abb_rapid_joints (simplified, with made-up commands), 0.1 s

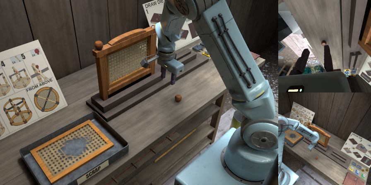R joints -29 32 -47 119 22 50 39, 482 -47 160, 0 1 -100, 100 -4 0, 43. Torso joints 524. Base. Camera -98 618 779, 58 -52 -63, -67 -74 0
MoveAbsJ [-29.2,31.7,-46.9,119.4,21.5,50.3,39.2], v10, fine, tool0;
g_MoveTo 42.6;
Set_torso [524.4];
Set_base [0.0,0.0,0.0];

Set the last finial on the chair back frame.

MoveAbsJ [-16.1,34.6,-34.5,121.4,25.0,39.9,16.1], v600, fine, tool0;
Set_base [-0.1,-0.1,0.0];
